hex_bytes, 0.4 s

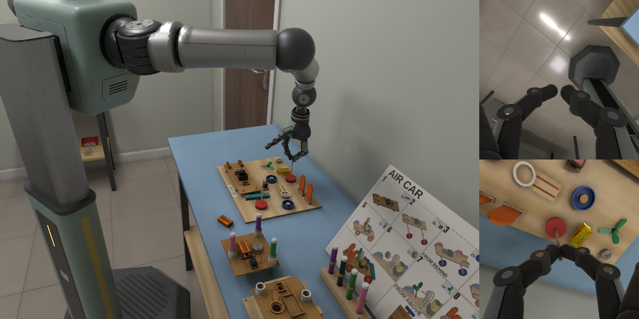R 201 630 1067, -5 100 4, -75 -7 65, 0, tips 0 -8 144, 23 96 135, 0 8 146, -23 96 135. L -555 346 1491, 0 100 0, 80 0 -60, 3, tips 0 11 145, 23 -101 131, 0 -9 146, -23 -101 131. Base. Camera 743, 1 52 86, 100 -2 0

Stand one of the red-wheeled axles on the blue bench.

83699A632800800800FF88007D18198007F47FE8008488228007F47FE800800800800800800F92800800800800800800800800800800800800800800800
